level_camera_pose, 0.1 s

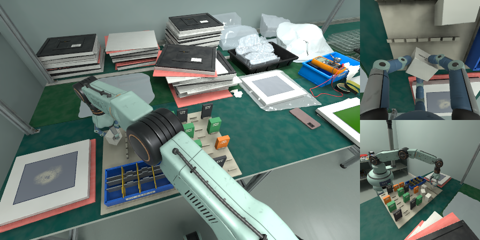R -307 603 445, 2 100 0, -28 1 -96, 42, tips 0 -28 146, 25 14 146, -27 15 146. Base. Camera 1437, 0 75 66, 100 0 0
R423651361502600500472501404042t500500500i500500500m500500500 B500500500

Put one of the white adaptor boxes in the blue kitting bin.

R424645359502600500469501405027t500505498i491497497m509496497
